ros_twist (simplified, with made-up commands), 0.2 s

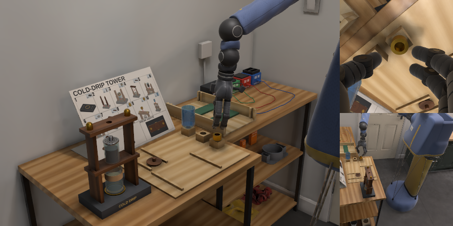R 677 -233 897, 10 9 -99, -69 72 0, 44, tips 0 -34 176, 15 33 178, -15 32 178. Camera -163 981 1560, 62 -68 -39, -75 -66 -2

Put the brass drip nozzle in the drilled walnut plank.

twist: {linear: {x: -0.008, y: 0.012, z: -0.091}, angular: {x: 0.00, y: 0.00, z: 0.00}}
gripper: {position: 0.044}
thumb: {thumb_x: 0.000, thumb_y: 0.000, thumb_z: 0.000}
index: {index_x: 0.000, index_y: 0.000, index_z: 0.000}
middle: {middle_x: 0.000, middle_y: 0.000, middle_z: 0.000}
